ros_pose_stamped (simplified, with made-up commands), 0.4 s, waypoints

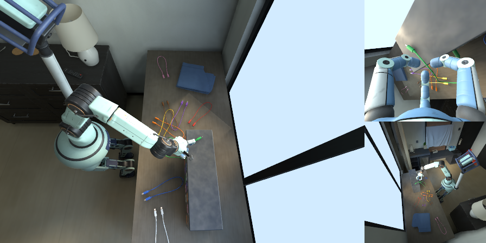R 548 -232 287, 57 20 -80, -81 -7 -59, 23, tips 0 -20 133, 17 10 133, -17 10 132. Base. Camera 411 -524 1208, 13 43 -89, 98 -20 5
pose: {position: {x: 0.5484, y: -0.2322, z: 0.2874}, orientation: {x: -0.715, y: 0.624, z: -0.155, w: 0.276}}
gripper: {position: 0.0234}
thumb: {thumb_x: 0.0000, thumb_y: -0.0197, thumb_z: 0.1328}
index: {index_x: 0.0172, index_y: 0.0100, index_z: 0.1325}
middle: {middle_x: -0.0170, middle_y: 0.0096, middle_z: 0.1322}
base: {forward: 0.0000, left: 0.0000, turn_left: 0.000}

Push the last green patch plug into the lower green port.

pose: {position: {x: 0.5918, y: -0.1974, z: 0.2827}, orientation: {x: -0.773, y: 0.562, z: -0.167, w: 0.244}}
gripper: {position: 0.0233}
thumb: {thumb_x: 0.0000, thumb_y: -0.0196, thumb_z: 0.1328}
index: {index_x: 0.0170, index_y: 0.0098, index_z: 0.1324}
middle: {middle_x: -0.0177, middle_y: 0.0099, middle_z: 0.1322}
